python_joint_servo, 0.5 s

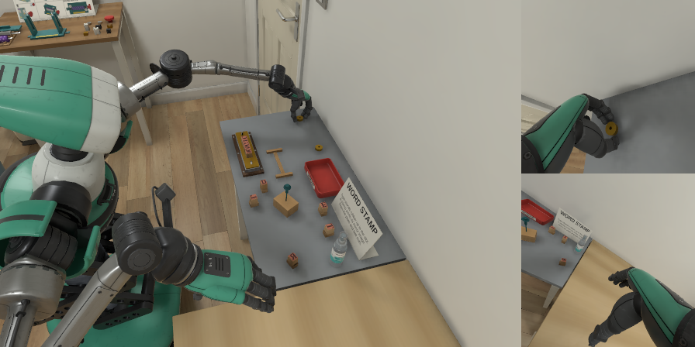R joints 140 85 -78 114 -89 94 -151, 491 -359 226, 0 0 -100, 100 0 0, 96, tips 15 -12 123, 21 106 124, 4 106 125, -13 107 122, -28 104 102. L joints 126 44 -114 59 77 -58 53, 762 398 16, 0 -1 -100, -86 -51 0, 31, tips 15 -24 124, 24 -70 125, 6 -69 125, -10 -40 66, -21 -39 60. Torso joints 82. Camera 520 -605 765, 6 69 -72, 99 -10 -1
right.servo_j([2.447, 1.478, -1.367, 1.993, -1.558, 1.632, -2.627])
right.gripper.move(0.096)
right.move_thumb(0.015, -0.012, 0.123)
right.move_index(0.021, 0.106, 0.124)
right.move_middle(0.004, 0.106, 0.125)
right.move_ring(-0.013, 0.107, 0.122)
right.move_little(-0.028, 0.104, 0.102)
left.servo_j([2.195, 0.762, -1.983, 1.034, 1.352, -1.019, 0.930])
left.gripper.move(0.031)
left.move_thumb(0.015, -0.024, 0.124)
left.move_index(0.024, -0.070, 0.125)
left.move_middle(0.006, -0.069, 0.125)
left.move_ring(-0.010, -0.040, 0.066)
left.move_little(-0.021, -0.039, 0.060)
torso.move(0.082)

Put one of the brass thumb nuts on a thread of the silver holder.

left.gripper.move(0.016)
left.move_thumb(0.015, -0.029, 0.124)
left.move_index(0.024, -0.060, 0.125)
left.move_middle(0.006, -0.061, 0.125)
left.move_ring(-0.010, -0.041, 0.066)
left.move_little(-0.021, -0.040, 0.060)
